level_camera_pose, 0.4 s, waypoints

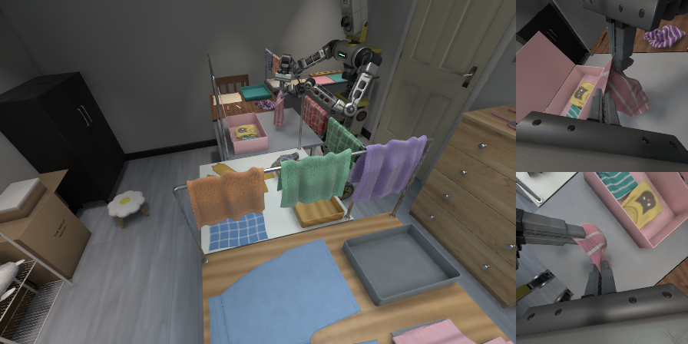R 125 540 1522, -21 95 -24, -95 -14 27, 2. L 135 547 1453, -74 50 46, 67 60 43, 2. Base. Camera 1583, -4 64 77, 100 6 0
R531635630479595476405486527002 L534637613426550546567560543002 B500500500

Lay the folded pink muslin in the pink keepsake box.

R533635631479594475403482514003 L535636612438561549578549538003
